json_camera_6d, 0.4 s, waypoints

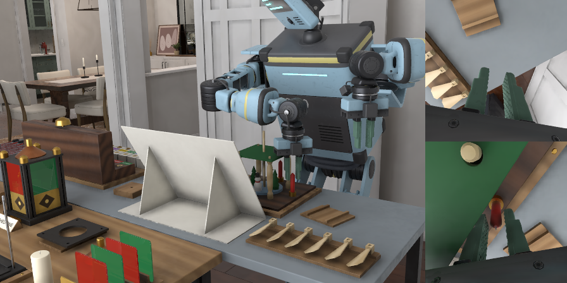R 251 107 1495, 3 97 23, 99 -6 11, 22. L 401 4 1268, 4 97 24, 99 -7 10, 20. Base. Camera 551, -4 -97 -24
{"right": {"position": [0.251, 0.107, 1.495], "rotation": [-0.121, -0.224, 0.967, 0.992, -0.060, 0.110], "gripper": 0.022}, "left": {"position": [0.401, 0.004, 1.268], "rotation": [-0.113, -0.231, 0.966, 0.993, -0.066, 0.100], "gripper": 0.020}, "base": [0.000, 0.000, 0.000]}

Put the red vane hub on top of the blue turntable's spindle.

{"right": {"position": [0.250, 0.060, 1.485], "rotation": [-0.121, -0.224, 0.967, 0.992, -0.060, 0.110], "gripper": 0.032}, "left": {"position": [0.401, 0.004, 1.268], "rotation": [-0.113, -0.231, 0.966, 0.993, -0.066, 0.100], "gripper": 0.020}, "base": [0.000, 0.000, 0.000]}
